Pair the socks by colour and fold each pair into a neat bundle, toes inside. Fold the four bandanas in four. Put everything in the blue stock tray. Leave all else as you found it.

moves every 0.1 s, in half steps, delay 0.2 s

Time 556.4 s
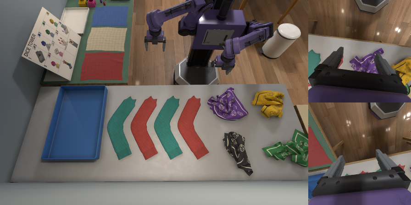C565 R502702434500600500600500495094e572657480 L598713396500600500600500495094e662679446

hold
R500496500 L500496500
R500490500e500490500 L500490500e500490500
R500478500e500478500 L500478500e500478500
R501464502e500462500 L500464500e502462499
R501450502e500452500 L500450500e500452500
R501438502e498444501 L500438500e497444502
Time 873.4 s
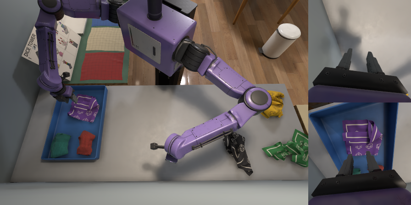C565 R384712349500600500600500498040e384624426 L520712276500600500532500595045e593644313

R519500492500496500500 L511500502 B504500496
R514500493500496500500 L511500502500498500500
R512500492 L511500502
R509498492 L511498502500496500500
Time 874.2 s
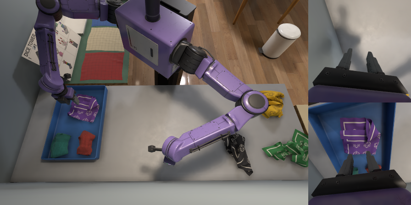C565 R386712346500600500600500501040e384624423 L520712274500600500531500595045e593646313

hold
R500500500
hold
hold
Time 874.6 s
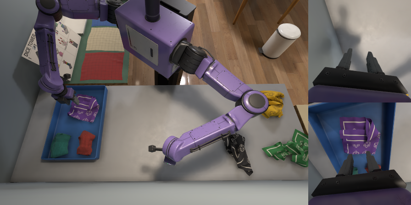C565 R386712346500600500600500501040e384624423 L520712274500600500531500595045e593646313

hold
L500500500
hold
R497500499500498500500 L492498503
R494500499500492500500 L476494507499500503500
R489500498499486498503 L453488516501500504500
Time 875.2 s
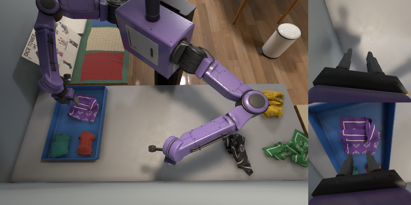C565 R386712346500600500600500501040e384624423 L520712274500600500531500595045e593646313

R482500498501478497500 L428484523502500506500
R476500497499472496504 L410480531500500507503
R472500495499466496500 L396480536500498507500
R474502494499464496500 L389480540501498509500
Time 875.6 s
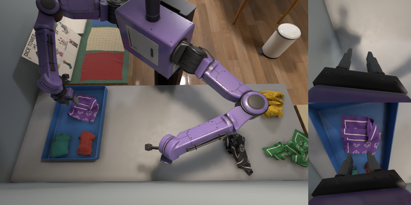C565 R385712346501600500600499509045e383625423 L512710277498600500531500595045e588641309

R474502494499464496500 L387480544502498510500
R475502493499464496503 L388484546
R477502494497464495500 L388484546502500510500
R478500493497464495500e494524502 L388488546503500508503
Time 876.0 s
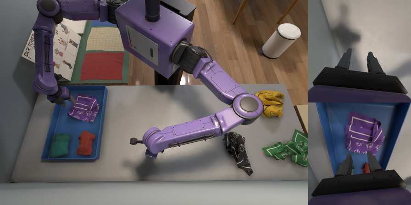C565 R380712345504600500596497529048e383628423 L494707283493600501530501595048e576634302

R479500495497464495500 L388490549504498509500
R481502494497464495500 L389492550503498508500
R484502494497464495500 L389494550503498508500
R485502493497462495500 L390498552503498508500
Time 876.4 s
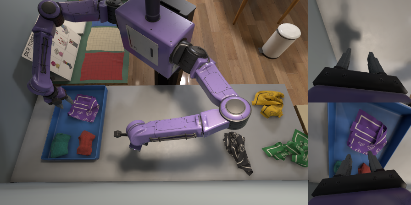C565 R377712344506600500588494548048e382632423 L476705291490599502530501595051e561629297

R487502495497460495500 L391500556503498508500
R487504492497456492500 L391502561506498508500
R487506492497454492500 L390504566507498507500
R489508491496452491500 L388506570507498507500
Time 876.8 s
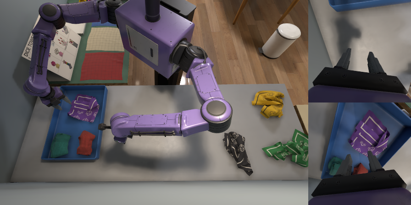C565 R374712343510600500575493566048e382635422 L459705299486599504529500596051e545627295

R489508491496452491500e503530486 L389510572509498506500
R490510492496452491500 L390512574509498506500
R488512494496454491500 L392514572509498506500
R491514494495458493500 L395516570508498504500
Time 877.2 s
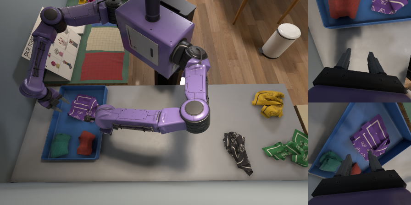C565 R372714341515599501554491584048e382639419 L441706311484598508528497596051e528629296

R493516493495464493500 L397518566508498504500
R494516495497472495500 L402520558
R495518496498478494500 L406524551505500504500
R498524497498486497500 L412532542
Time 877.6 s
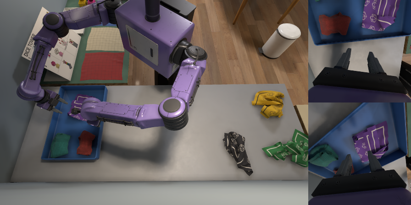C565 R371716340519598503533491594048e383643417 L424709322482598512527493596051e512633301

R499532498499492498500 L419544534
R500542500 L426560527
R500550500 L434576521
R501552502 L444582514
